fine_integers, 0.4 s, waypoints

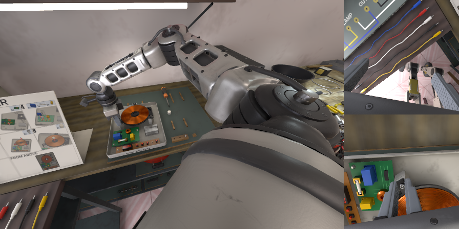R 516 -194 874, 0 0 -100, 89 -46 0, 13. L 403 295 1081, 0 0 -100, 0 -100 0, 110. Base. Head -52 45. Camera 90 -64 1286, 44 -56 -71, -79 -62 0
51588,-19356,87400,-26804,-16379,-2,1267,40299,29531,108064,31393,-2,-10,11000,0,0,0,-9079,7846

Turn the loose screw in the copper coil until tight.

51605,-19388,87887,-20293,-23954,-11,1265,40305,29515,108085,31397,-2,-9,11000,4,-1,-1,-9075,7845
